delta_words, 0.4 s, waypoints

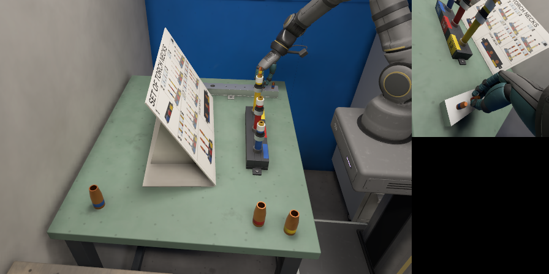R 209 577 991, 0 100 1, -91 0 -42, 5, tips 13 28 105, 20 45 106, 6 46 106. Base. Camera 627, 0 64 77, 100 0 0

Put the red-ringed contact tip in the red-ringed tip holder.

R up 17 close 5t500507499i499498499m500499499
